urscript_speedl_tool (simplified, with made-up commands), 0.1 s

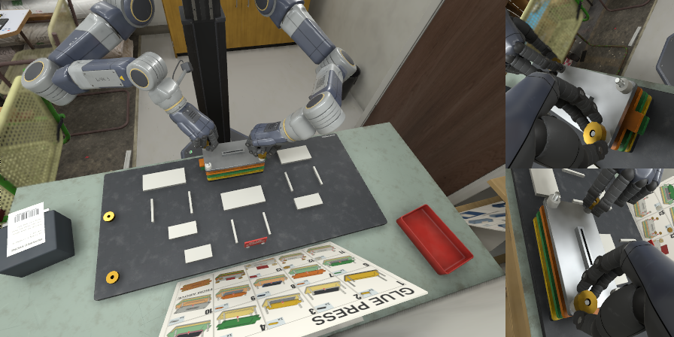R -115 547 433, 0 100 0, 89 0 -45, 18, tips 14 29 124, 24 60 125, 6 63 125, -10 43 56, -22 42 50. L 56 546 402, -6 100 -7, 92 3 -38, 17, tips 17 -29 124, 24 -61 125, 6 -62 126, -10 -43 56, -22 -42 51. Base. Camera 654, 4 84 54, 100 -5 0

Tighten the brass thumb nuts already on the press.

right: speedl(in_tool([0.000, 0.000, 0.000, 0.00, 0.00, 1.57]), a=5)
right: rq_move(246)
right: set_thumb([0.000, 0.000, 0.000])
right: set_index([0.000, 0.000, 0.000])
right: set_middle([0.000, 0.000, 0.000])
right: set_ring([0.000, 0.000, 0.000])
right: set_little([0.000, 0.000, 0.000])
left: speedl(in_tool([0.000, 0.000, 0.000, 0.00, 0.00, 0.00]), a=5)
left: rq_move(248)
left: set_thumb([0.000, 0.000, 0.000])
left: set_index([0.000, 0.000, 0.000])
left: set_middle([0.000, 0.000, 0.000])
left: set_ring([0.000, 0.000, 0.000])
left: set_little([0.000, 0.000, 0.000])
set_base([0.000, 0.000, 0.00])
